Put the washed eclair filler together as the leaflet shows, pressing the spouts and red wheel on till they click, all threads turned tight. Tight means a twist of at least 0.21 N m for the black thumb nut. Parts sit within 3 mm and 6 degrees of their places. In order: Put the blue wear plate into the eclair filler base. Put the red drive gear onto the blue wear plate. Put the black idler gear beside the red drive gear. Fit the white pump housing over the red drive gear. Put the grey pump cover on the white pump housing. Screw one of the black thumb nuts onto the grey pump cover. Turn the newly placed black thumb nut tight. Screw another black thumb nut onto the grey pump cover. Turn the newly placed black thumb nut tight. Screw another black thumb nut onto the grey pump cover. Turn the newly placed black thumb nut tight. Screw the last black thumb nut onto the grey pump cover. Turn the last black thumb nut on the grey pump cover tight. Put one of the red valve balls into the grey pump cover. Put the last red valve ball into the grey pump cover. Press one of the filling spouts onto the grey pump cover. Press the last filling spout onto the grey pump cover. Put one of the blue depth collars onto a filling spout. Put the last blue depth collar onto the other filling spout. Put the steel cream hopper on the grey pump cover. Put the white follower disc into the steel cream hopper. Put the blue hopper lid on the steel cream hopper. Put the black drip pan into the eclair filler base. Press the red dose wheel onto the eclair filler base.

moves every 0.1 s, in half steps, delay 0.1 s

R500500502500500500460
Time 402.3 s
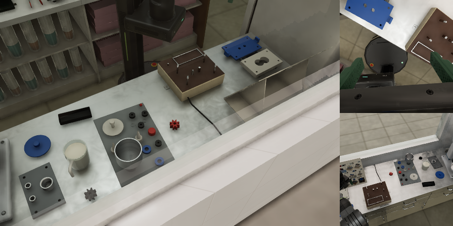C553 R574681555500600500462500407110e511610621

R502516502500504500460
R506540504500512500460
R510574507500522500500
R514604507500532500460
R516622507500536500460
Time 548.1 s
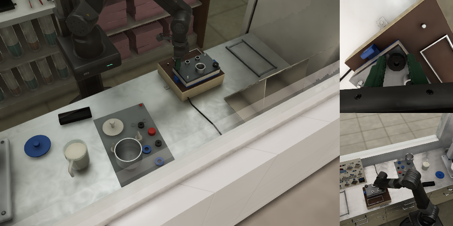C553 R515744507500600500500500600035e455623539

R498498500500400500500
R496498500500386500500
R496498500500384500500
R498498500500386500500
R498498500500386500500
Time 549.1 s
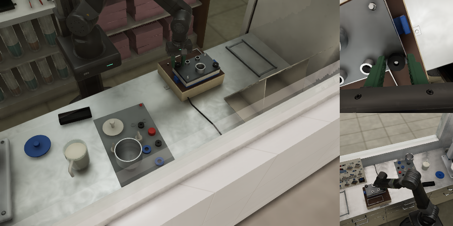C553 R515744507500600499407500464035e455622539

R498498500500384500500
R498498500500386500500
R498498502500386500500
R496498502500384500500
R496498500498384500500
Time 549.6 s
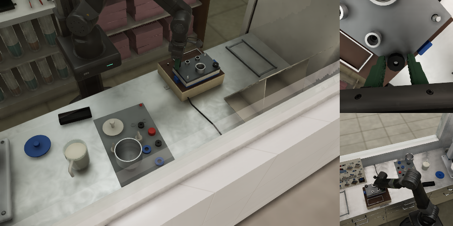C553 R515744507501600500488500401035e455622539

R498498500498386500500
R498500502500386502500
R498500500500384502500
R498498500500384500500
R496498500500384500500
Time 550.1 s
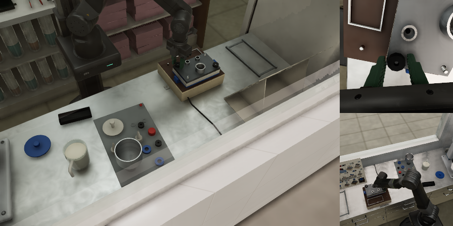C553 R515744507500600500576500435035e455623539

R496498500500386500500
R498498500500386500500
R498498500500384500500
R498500500500384500500
R496500500500404500500
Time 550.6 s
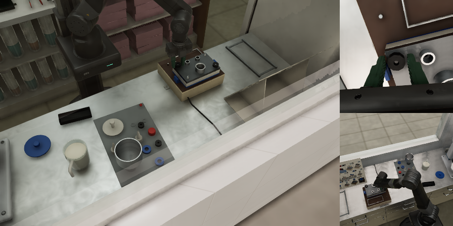C553 R515744507500600500588500547035e455622539

R498498500500448500500
hold
R498498500500498498500
hold
hold
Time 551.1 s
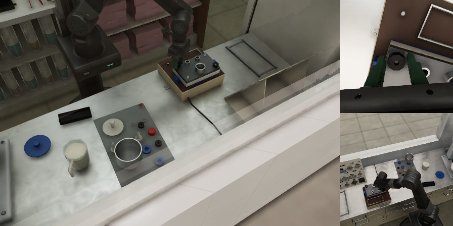C553 R515744507500600500559500581035e455622539

R496498502500500500465
hold
R498498500
hold
hold
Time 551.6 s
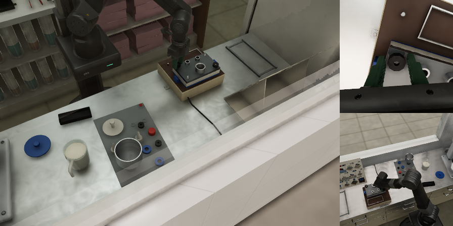C553 R515744507500600500559500581029e454622539

hold
R498500500500518500500
R498500500500564500500
R496500498500600500500
R496500498500612500500
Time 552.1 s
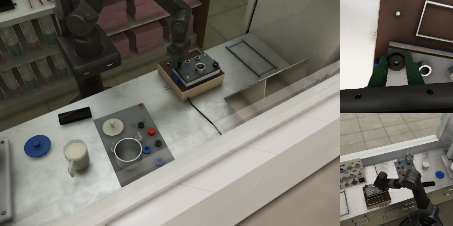C553 R515744507500600500575500567027e455622539

R496500498500614500500
R496500498500616500500
R496500498500616500500
R496500498500616500500
R494500500500616500500
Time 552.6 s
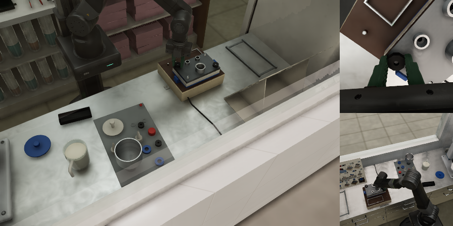C553 R515744507500600500594500466027e455622539

R496500500500614500500
R496500500500614500500
R496500500500616500500
R496500500500616500500
R496500500500616500500
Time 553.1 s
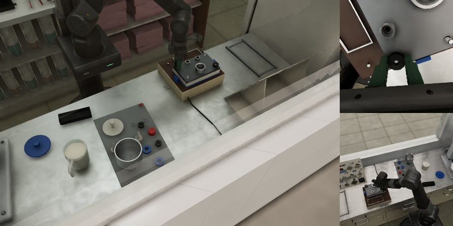C553 R515744507500600500514500401026e455622539

R496500500500616500500
R496500500500614500500
R496500500500602500500
R496500500500574500500
R496500500500550500500
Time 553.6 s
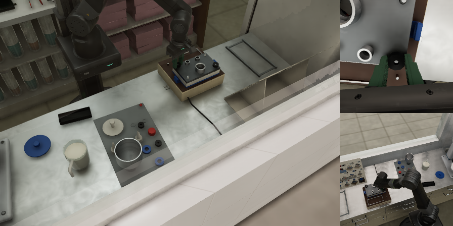C553 R515744508500600500421500439026e455622539

R496500500500540500500
R496500500500538500500
R496500500500538500500
R496500500500550500500
R496500500500578500500
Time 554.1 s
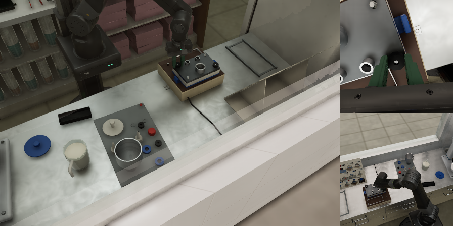C553 R515744508500600500403500476026e455622539

R496500500500604500500
R496500500500614500500
R496500500500614500500
R496500500500614500500
R496500500500616500500
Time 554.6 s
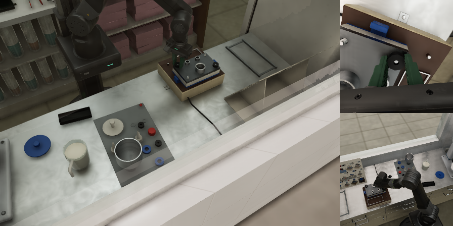C553 R515744508500600500422500563026e455622539

R494500500500616500500
R494500500500598500500
R494500500500554500500
hold
hold
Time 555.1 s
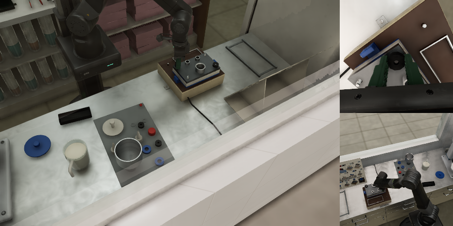C553 R515744507500600500498500600026e455622539

R498498500500500500500
hold
hold
hold
R498498500500500500510
R498498500500500500509
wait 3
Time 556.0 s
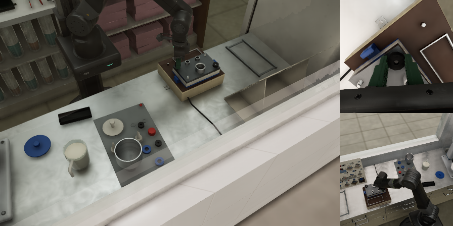C553 R515744507500600500501500600032e455623539

hold
R496500502500498500500
R496500502500470500500
R494500500498426500500
R494498500500398500500
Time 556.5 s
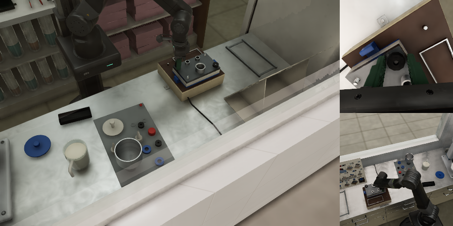C553 R515744508500600500484500599035e455623539

R496498502500390500500
R498498500500388500500
R496498500500388500500
R496498500500390500500
R498498500500390500500
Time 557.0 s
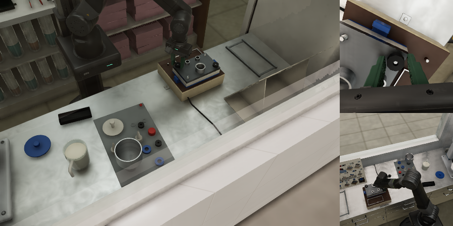C553 R515744508500600500407500536035e455622539

R498500500500388500500
R496500500500388500500
R496498500500390500500
R498498500500390500500
R498498500500390500500
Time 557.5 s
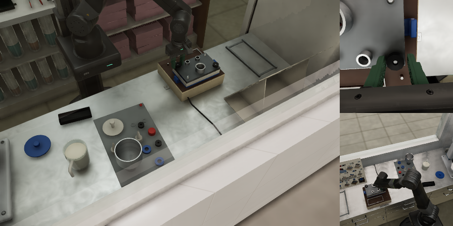C553 R515744507500600500422500437035e455622539

R498498500500390502500
R498498500500388500500
R498500500500388500500
R496498500500390500500
R498498500500390500500
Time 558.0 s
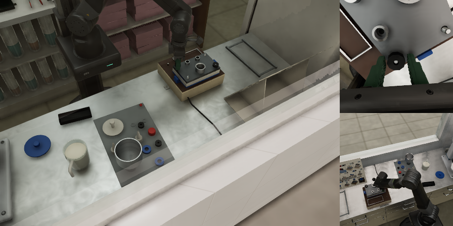C553 R515745507500600500515500401035e455623539

R498498500500390500500
R498500500500388500500
R498498500500388500500
R498498500500390500500
R498498500500390500500
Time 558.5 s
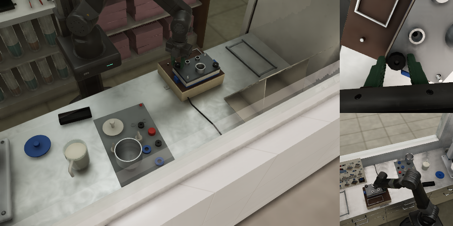C553 R515744507500600500593500464035e455623539

R498500502500390500500
R498498502500418500500
R496498500500462500500
hold
hold
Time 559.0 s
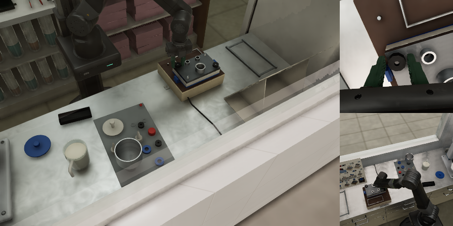C553 R515744507499600500595501532035e455623539

R498498500500502498465
hold
R498498500500500500500
hold
hold
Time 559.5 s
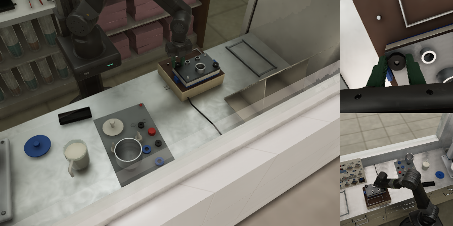C553 R515744507500600500595500531028e455622539

hold
hold
R496500500500530500500
R496500502500574500500
R496500502500602500500
R496500502502610500500
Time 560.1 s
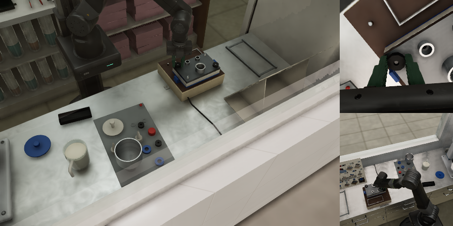C553 R515744507500600500600500496028e455623539

R496500502502612500500
R498500502502612500500
R498500502502612500500
R498500502502612500500
R498500500502610500500
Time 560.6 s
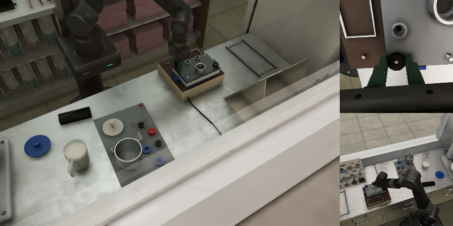C553 R515744507500600500546500411028e455623539

R498500500502610500500
R500500500502612500500
R500500500502612500500
R500500500502610500500
R500500500502610498500
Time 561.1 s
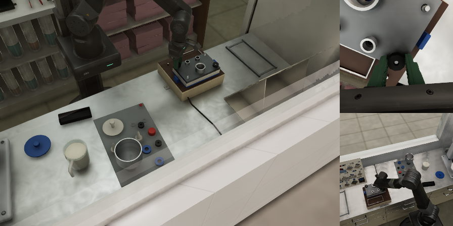C553 R515745507500600500446500416028e455623539

R500500498502612498500
R500500498502612498500
R498500498500610498500
R498500498500610498500
R498500498500598498500
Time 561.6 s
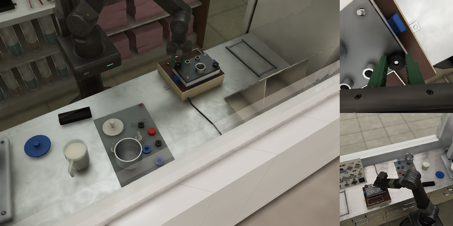C553 R515745508501600500400501504028e455623539

R498500498500576498500
R498500498500562498500
R498500498500560498500
R498500498500560498500
R498500498500558500500
